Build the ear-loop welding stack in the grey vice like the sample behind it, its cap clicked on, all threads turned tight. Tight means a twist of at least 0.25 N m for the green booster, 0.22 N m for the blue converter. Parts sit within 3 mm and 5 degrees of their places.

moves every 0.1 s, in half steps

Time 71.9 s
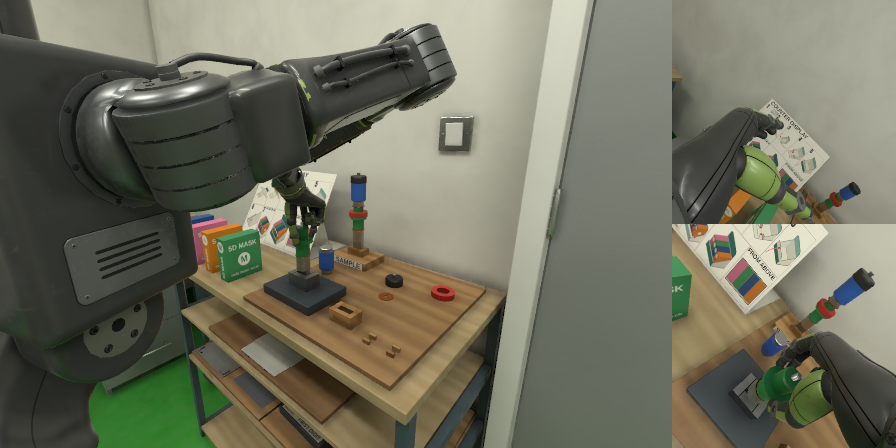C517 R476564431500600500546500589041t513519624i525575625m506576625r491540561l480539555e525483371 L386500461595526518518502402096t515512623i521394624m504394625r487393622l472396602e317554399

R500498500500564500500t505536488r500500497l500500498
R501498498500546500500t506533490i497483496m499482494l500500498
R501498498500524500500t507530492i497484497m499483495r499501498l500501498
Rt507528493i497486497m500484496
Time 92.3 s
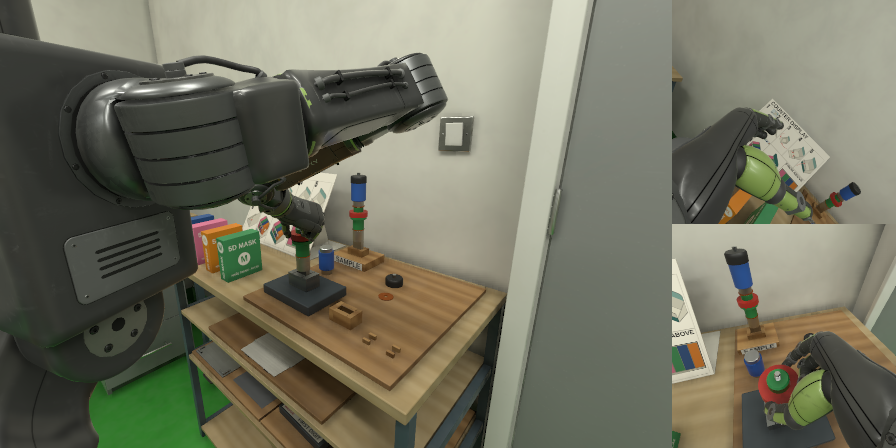C517 R476562429482579558596501528031t516515624i515578625m506544563r490542556l478541551e524491375 L385500462595526518518502402096t515512623i521394624m504394625r487393622l472396602e317554399

hold
hold
R501500498t502520497i502481497l500501500
R501500498t501516498i501486499r500501500
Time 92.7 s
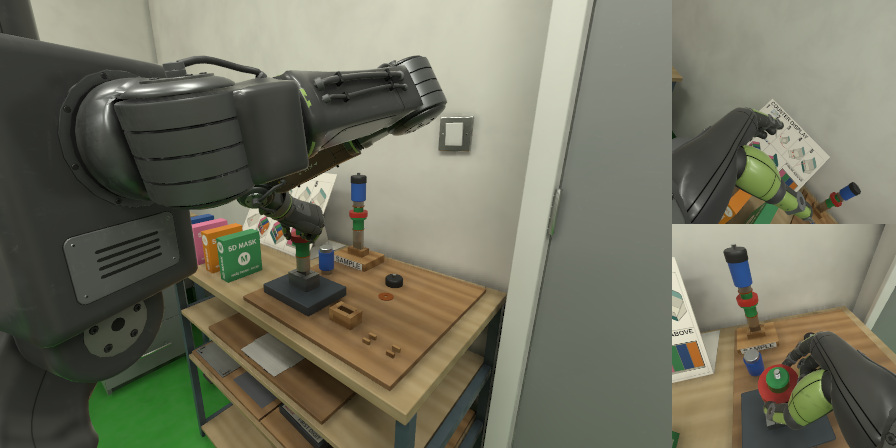C517 R476562430482579558596501528031t517515624i515578625m506544563r490542556l478542551e524491375 L385500461595526518518502402096t515512623i521394624m504394625r487393622l472396602e317554399

Rt500502502i500499502m500500503r500500501
Rt499485501i500514501m500500506r500499502l500499501
Rt498477500i500525498m500501508r500499505l501498505
Rm500500506r500498508l501497507
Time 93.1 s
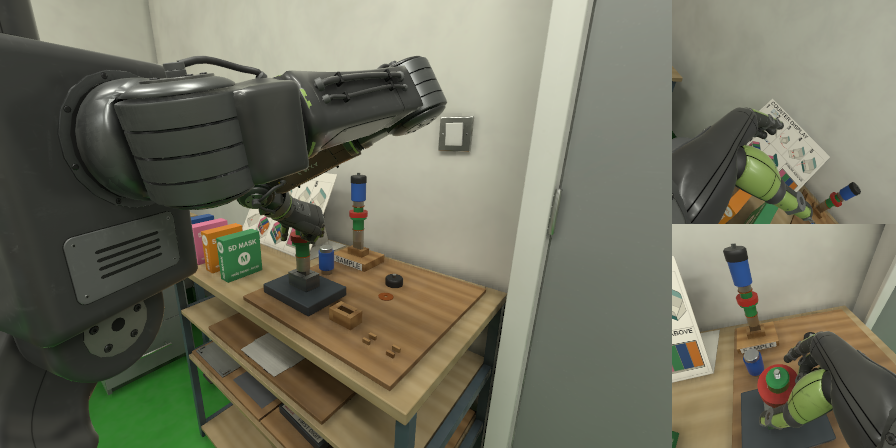C517 R476563429482579558596501528049t516504626i515592627m506544569r490542558l478541553e524491375 L385500461595526518518502402096t515512623i521394624m504394625r487393622l472396602e317554399

Rt499485497i500514497m500500505l500499504
Rt500492498m500499504r500499505
Rl500500502
Rl500500502
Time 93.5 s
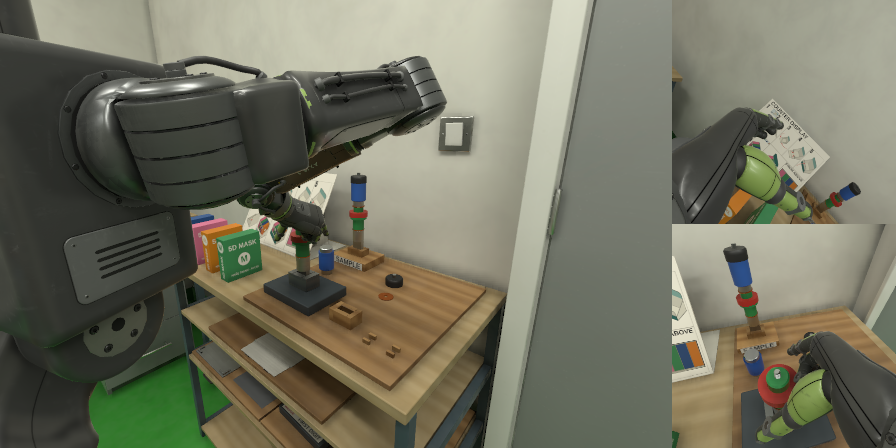C517 R476563429482579558596501528071t515488623i515605624m506544574r490540566l478540558e524491375 L385500461595526518518502402096t515512623i521394624m504394625r487393622l472396602e317554399

R501486498t500515501i500490502l501499502
R501460498t500511501i500489501
R507444490497500501500t500512500i500488501e506458478
R521448479494502499500t500508496i500489493
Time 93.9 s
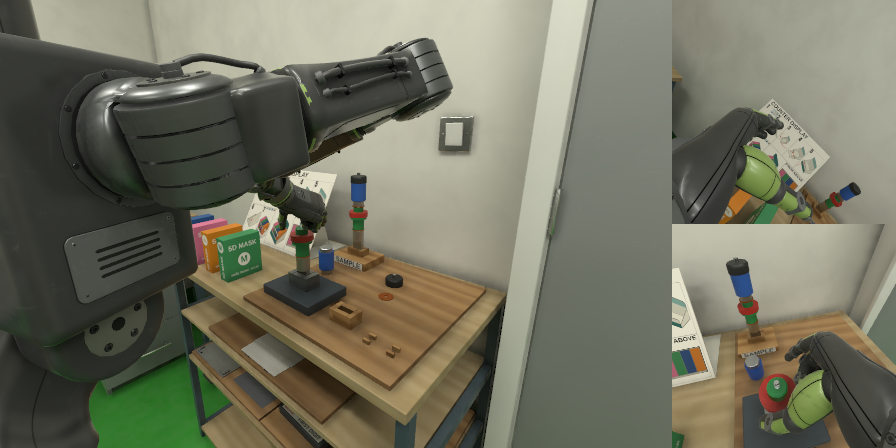C517 R477554429482580557596501528052t515501624i515593625m506544575r490540566l479539559e525486372 L385500462595526518518502402096t515512623i521394624m504394625r487393622l472396602e317554399

R535466468489504499500t500511490i500487487
R545494462485506499500t501512483i501488483
R549514459483508498500t500509486i500497492
R550522457482508496500t500504492i501497495
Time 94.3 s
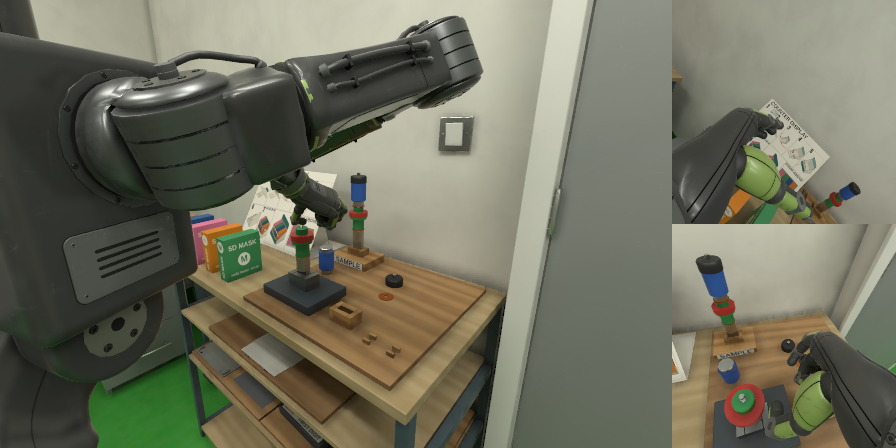C517 R487554420486586549597503523031t516515608i515580610m506544575r490540566l479539559e531483363 L386500461595526518518502402096t515512623i521394624m504394625r487393622l472396602e317554399

R550524462484506497500t499501500i500499500m500500499
R549526468483506498500t500505500i501493497m500500497r500500498l500501499
R547528476481506497500t500502500i500499500m500500499r500500499l500500501
R545530484482508496500t501506498i501495499m500500498r500500498l500500499e509502487
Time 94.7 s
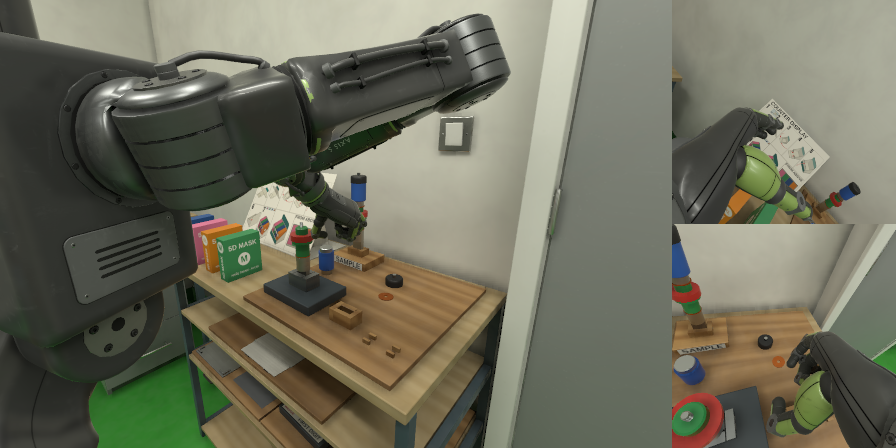C517 R498561414490592537598503518026t516518608i516575608m506544573r490540565l479539559e536484356 L386500461595526518518502402096t515512623i521394624m504394625r487393622l472396602e317554399

R546534493484508497500t500498499i500503500m500500502r500500501l500500501e506504492
R545538500484506497500i500502499e506514496
R544540506482506496500e508532502
R545542513482506496500e505536507
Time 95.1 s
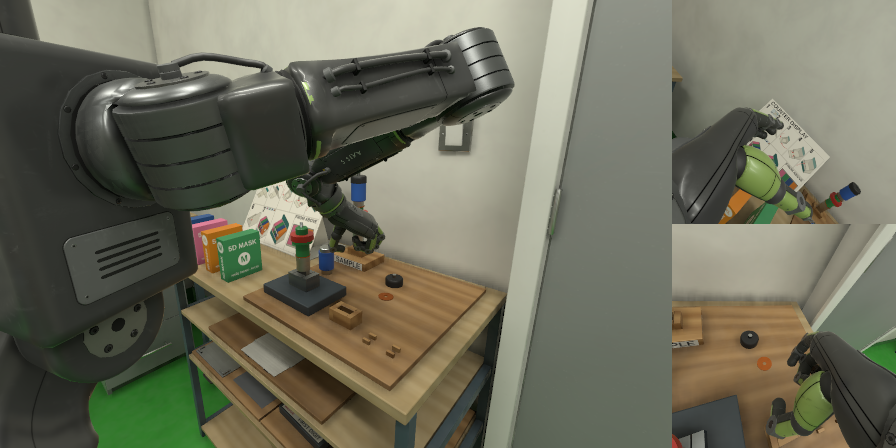C517 R506568415494596527599502514028t516517607i516577608m506544574r490540566l479539560e537488355 L385500461595526518518502402096t515512623i521394624m504394625r487393622l472396602e317554399

R545546517483508498500
R542548523483508498500
R541546525484506497500
R542546523484506497500
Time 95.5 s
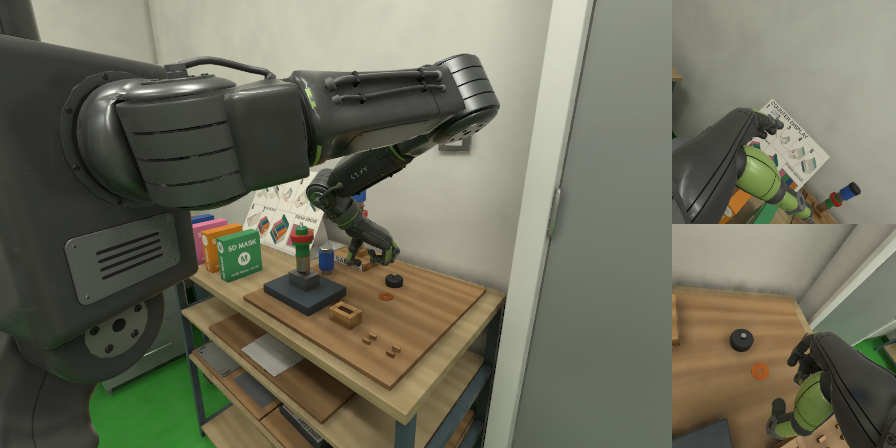C517 R517580420497599513600502508029t516517607i516577608m506544575r490540566l479539560e536494360 L386500462595526518518502402096t515512623i521394624m504394625r487393622l472396602e317554399

R542546523484506497500
R542548523484506497500e486544529
R537550520486506497500e489550523
R524554510490504497500
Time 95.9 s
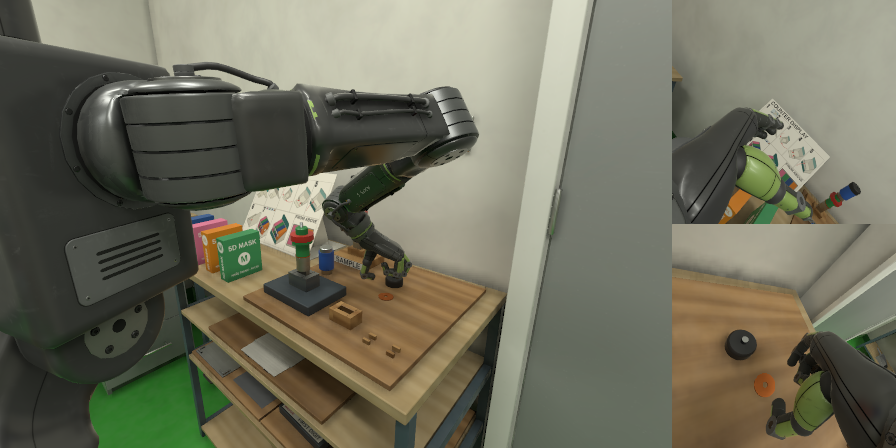C517 R525590425499600502600501503029t516517607i516577608m506544575r490540566l479539560e533502366 L386500461595526518518502402096t515512623i521394624m504394625r487393622l472396602e316554399

R512544503496502498500
R503524499
hold
hold
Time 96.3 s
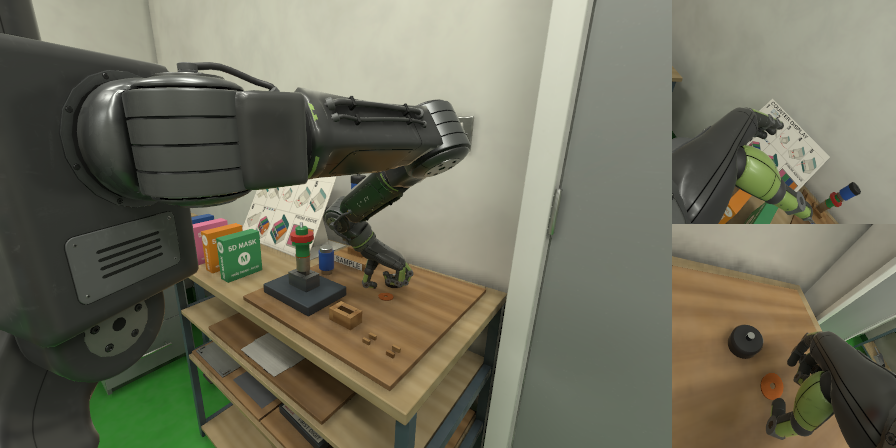C517 R526597425500600500600500503029t516517607i516577608m506544575r490540566l479539560e531506368 L386500461595526518518502402096t515512623i521394624m504394625r487393622l472396602e317554399

hold
R501516498
R500534500
R498534499
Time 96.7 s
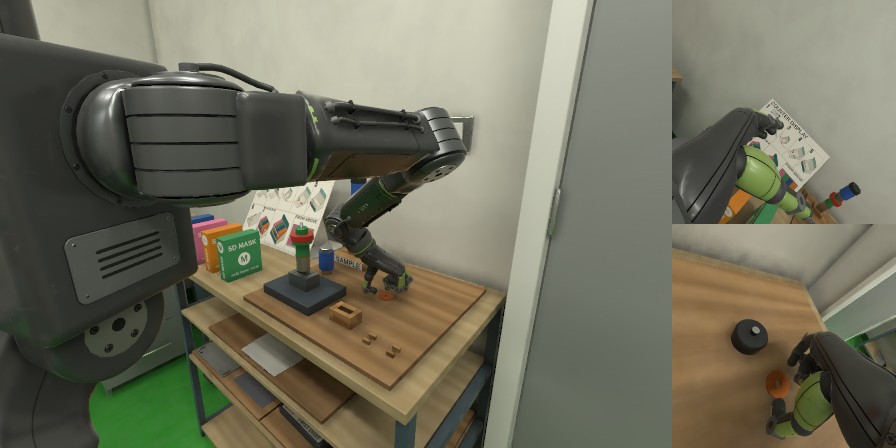C517 R526600425500600500600500503029t516517607i516577608m506544575r490540566l479539560e530509369 L386500461595526518518502402096t515512623i521394624m504394625r487393622l472396602e317554399

R501522498
hold
R499502497
Rt501506499i500495500
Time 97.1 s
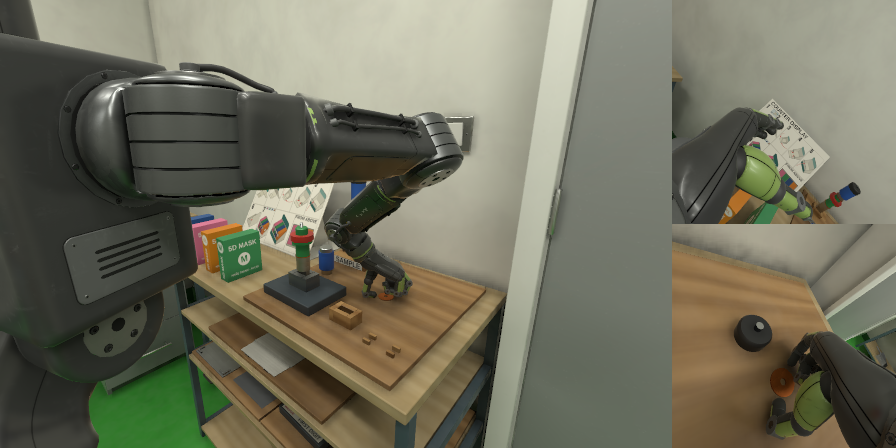C517 R526603426500600500600500503028t516517607i516577608m506544575r490540566l479539560e530510369 L385500461595526518518502402096t515512623i521394624m504394625r487393622l472396602e317554399

hold
Ri500495500
Ri501495500
R499500497
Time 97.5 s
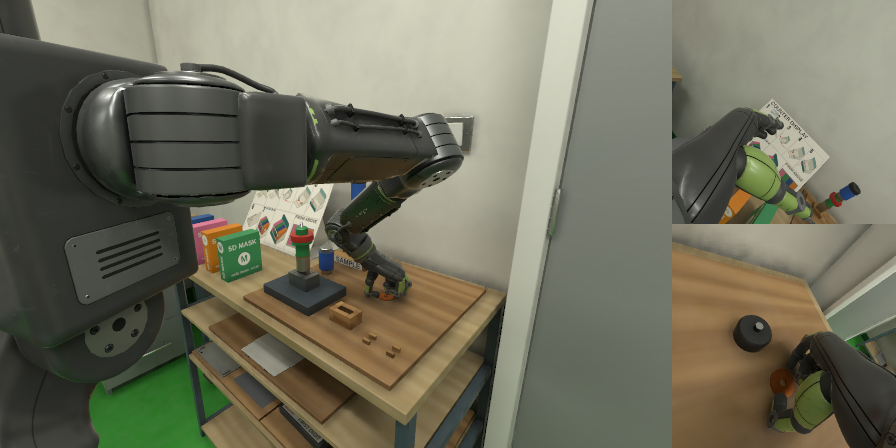C517 R526603425500600500600500502021t517522606i517573607m506544575r490540566l479539560e530510369 L386500461595526518518502402096t515512623i521394624m504394625r487393622l472396602e317554399

Rt500499500i500495500
Rt500496500i501495500
hold
Ri501496501
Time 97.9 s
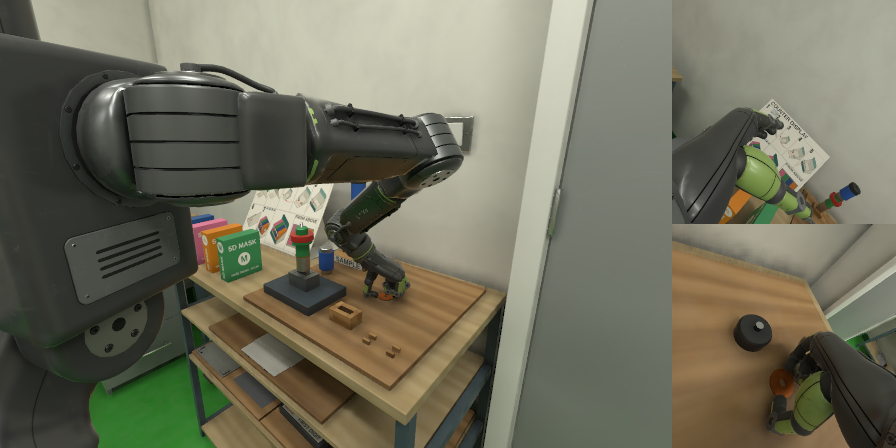C517 R526603425500600500600500502021t517520606i518567607m506544575r490540566l479539560e530511369 L386500461595526518518502402096t515512623i521394624m504394625r487393622l472396602e317554399

Ri500496501
Rt500498501i500496501
Ri500495500
Ri500495500
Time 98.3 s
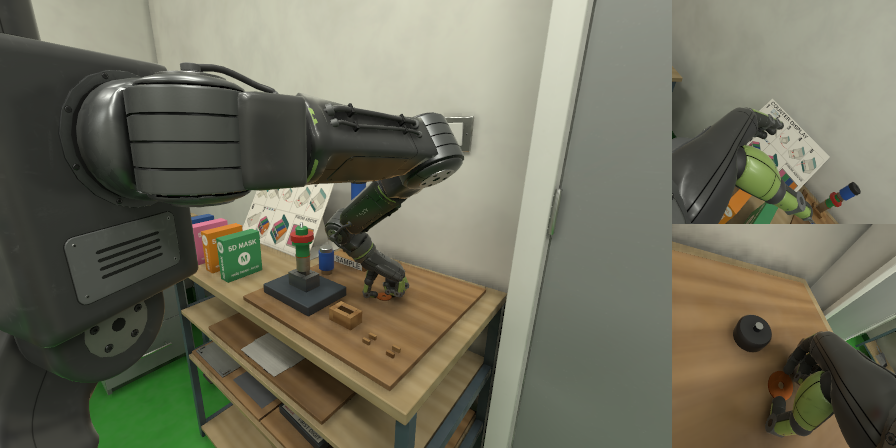C517 R526603425500600500600500502020t517518607i518564608m506544575r490540566l479539560e530510369 L386500461595526518518502402096t515512623i521394624m504394625r487393622l472396602e317554399

Ri501495500
Rt500503499i501498499m500500499
Rt500506499i501497498m500500497r500500497l500500497
Rl501500497
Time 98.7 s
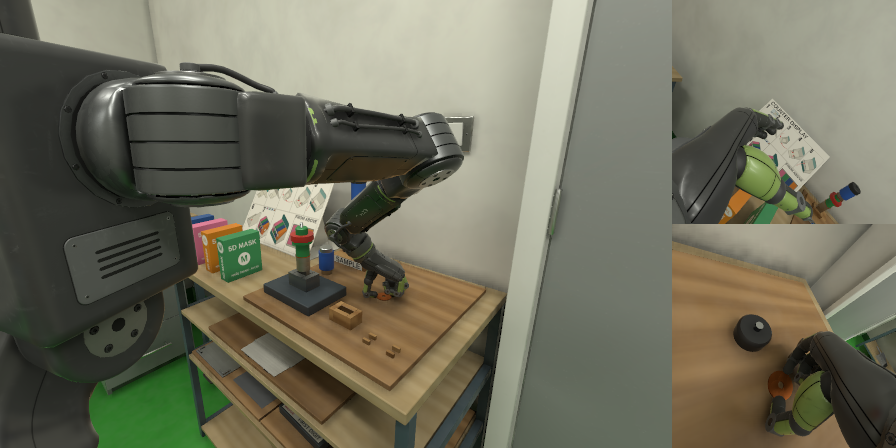C517 R526603425500600500600500503019t517520607i518564608m506544573r490540564l478539558e530510369 L385500461595526518518502402096t515512623i521394624m504394625r487393622l472396602e317554399

Rm500500497r500500497
Rt499502499m500500497r500500497l501501498
hold
Rm500500497r500500497l500500498
R504496497t500502499m500500497r500500497l500500498
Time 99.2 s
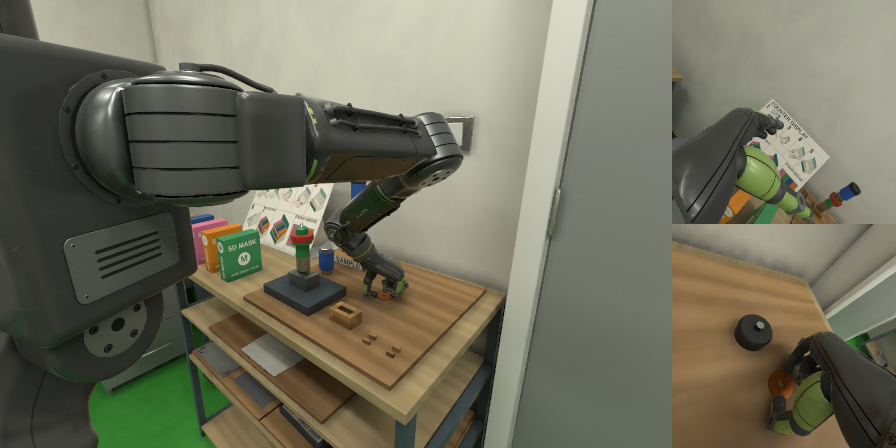C517 R525603425500600500600500503019t516520607i518565608m506544568r490540560l479540555e530510369 L385500461595526518518502402096t515512623i521394624m504394625r487393622l472396602e317554399

R504486497
R499474497500498500500m500500497r500501498l500501498
R489464495500494500500
R476452486500486500500
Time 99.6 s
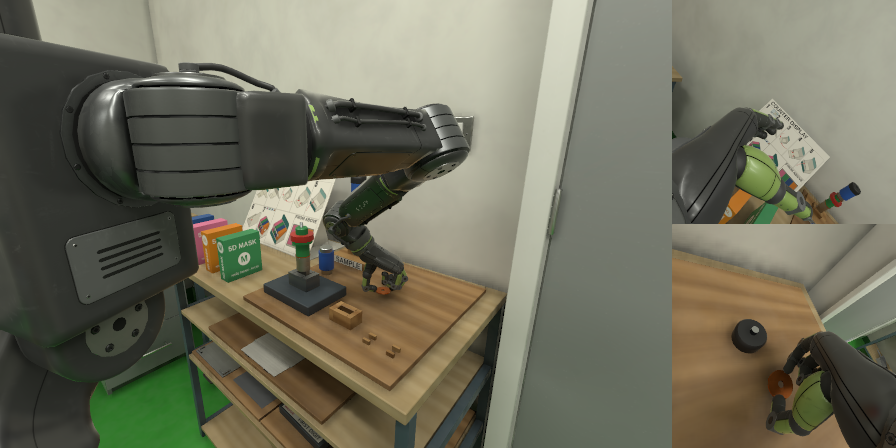C517 R524597425500600500600500506019t517520608i518565608m506544565r490541558l479541553e531507368 L386500462595526518518502402096t515512623i521394624m504394625r487393622l472396602e317554399

R460438476500474500500m500501499r499501499
R451428472500466500500
R446424469500464500500
R445424471500464500500
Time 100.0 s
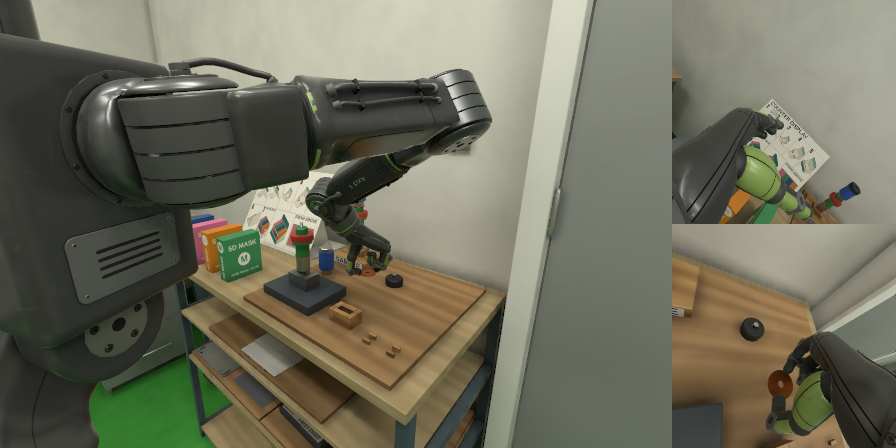C517 R514582419500600500595500531019t517520608i518565608m506545564r490541558l478541553e535498362 L386500461595526518518502402096t515512623i521394624m504394625r487393622l472396602e317554399

R445426471500464500500e509450473
R444428477500464500500e503452479
R443432485499464502500e498456486
R442436496499466502500
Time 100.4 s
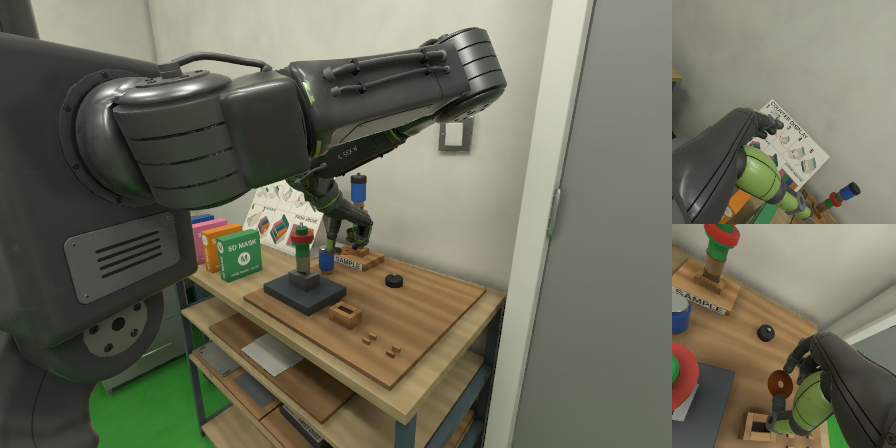C517 R502567414500600500583500555019t517520608i518565608m506545564r490541558l478541553e536487357 L386500461595526518518502402096t515512623i521394624m504394625r487393622l472396602e317554399

R440442509500464500500
R437446525500464500500
R437452538500464500500
R434458548500464500500
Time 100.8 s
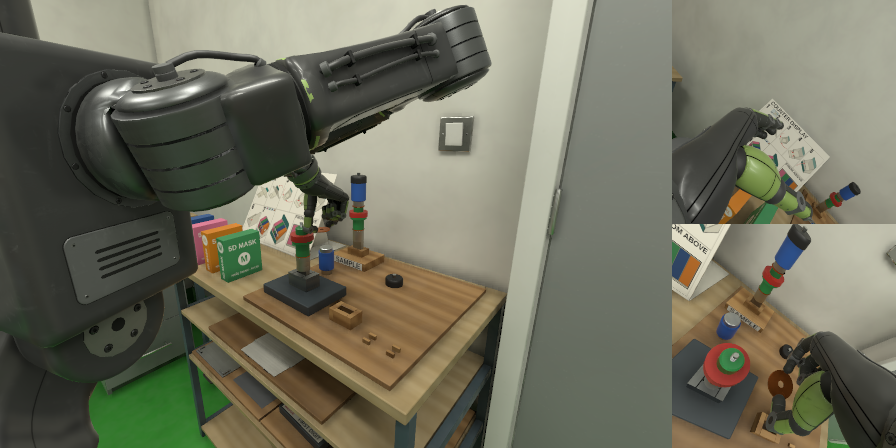C517 R488556421500600500565500576019t517520608i518565608m506545564r490541558l478541553e532481360 L386500461595526518518502402096t515512623i521394624m504394625r487393622l472396602e317554399

R433460554500464500500
R443474548500470500500
R461496534499478502500
R478508518501486503500
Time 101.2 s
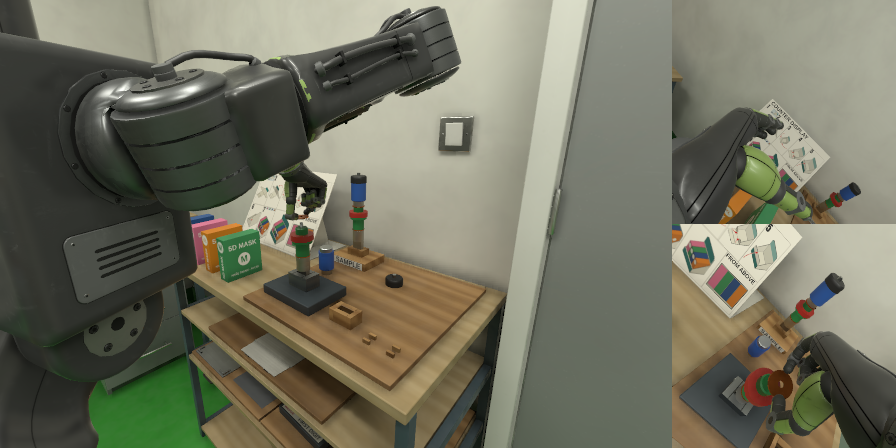C517 R476553430500600499549501587019t517520608i518565608m506545564r490541558l478541553e526478368 L385500462595526518518502402096t515512623i521394624m504394625r487393622l472396602e317554399

R493504505
R501500498
hold
hold
hold
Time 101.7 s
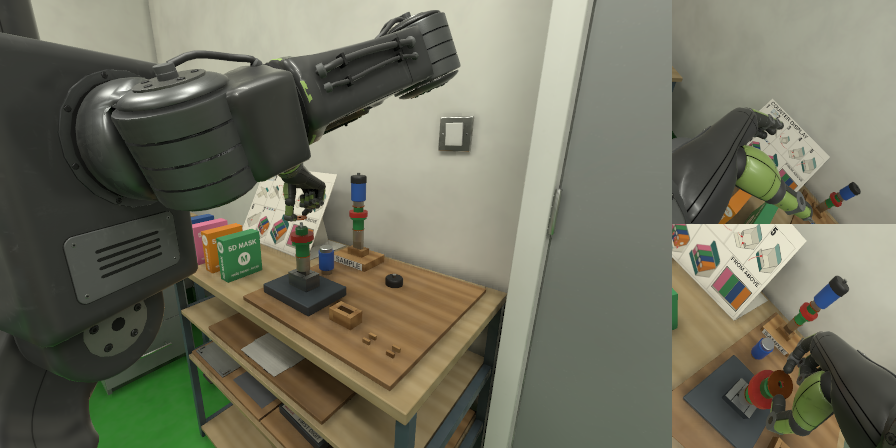C517 R476553431500600500547500588019t517520608i518565608m506545564r490541558l478541553e526479368 L385500461595526518518502402096t515512623i521394624m504394625r487393622l472396602e317554399

R503502499
R506508501
R507510499
R505510498
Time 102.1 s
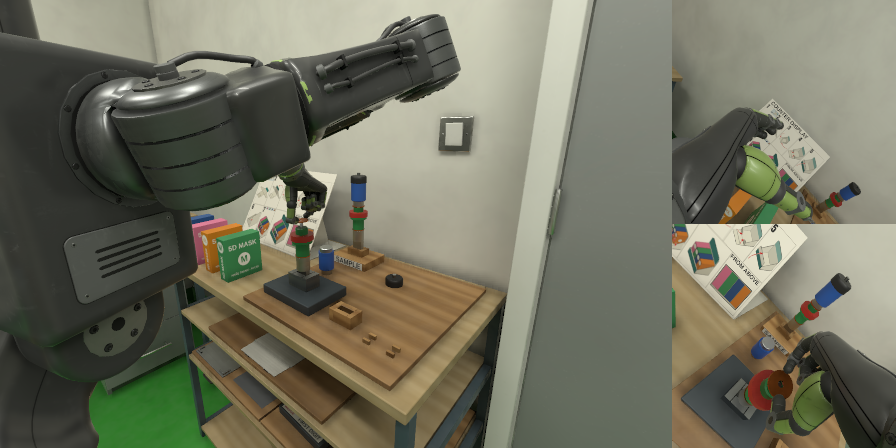C517 R477555431500600500548500588019t517520608i518565608m506545564r490541558l478541553e526480369 L385500462595526518518502402096t515512623i521394624m504394625r487393622l472396602e317554399

R504510497
R501512498
R499512497
R501512498
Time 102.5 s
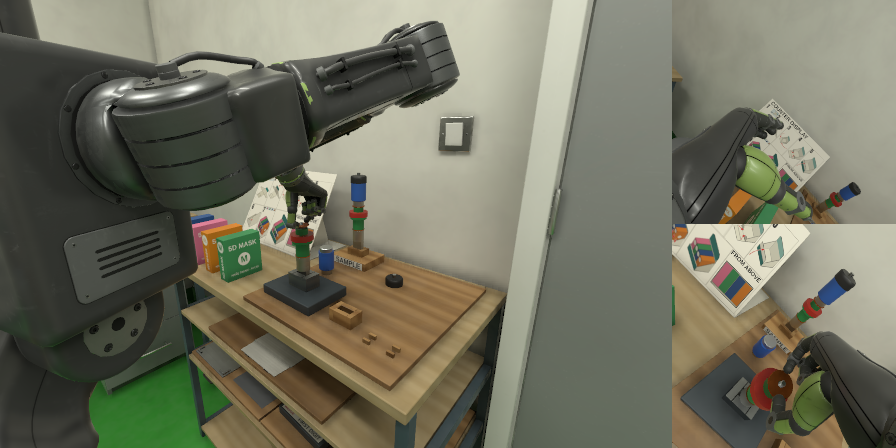C517 R477558431499600500548500588019t517520608i518565608m506545564r490541558l478541553e526482369 L385500461595526518518502402096t515512623i521394624m504394625r487393622l472396602e317554399

R502506496
hold
hold
R501498498
Ri500496499r500501500
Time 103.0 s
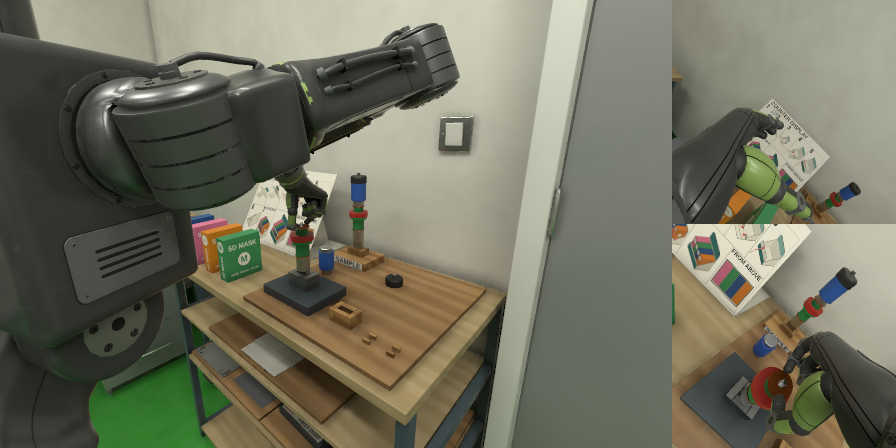C517 R477559431499600500548500588019t517520608i518565608m506545564r490541558l478541553e526483369 L385500461595526518518502402096t515512623i521394624m504394625r487393622l472396602e317554399

Rt500501500i500499500r500501500
Rt500499500i500501500r500499500
Rt499496500i500503500r500499500
Rt499494500i500506499
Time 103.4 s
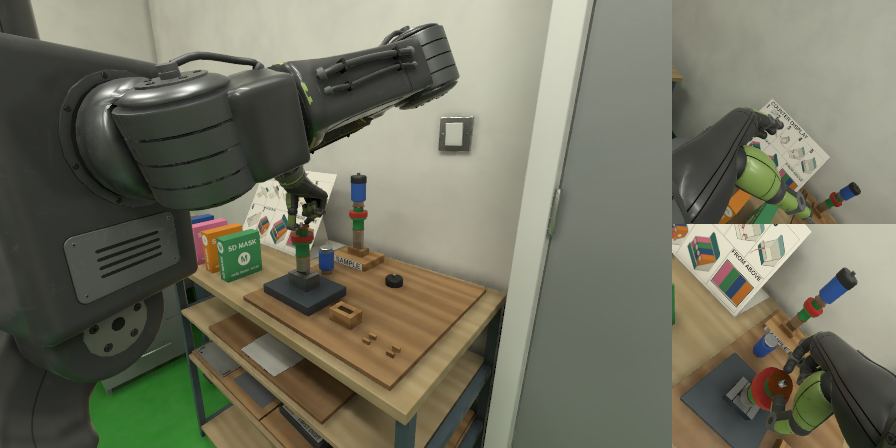C517 R477559431499600500548500588020t517520608i518565609m506545564r490541558l478541553e526483370 L385500461595526518518502402096t515512623i521394624m504394625r487393622l472396602e317554399

Ri499511499m500499504r500500503l500499502
Rt500500499m500499507r500499504l500499504
Ri499506500m500499507l500499503
Rm500500506
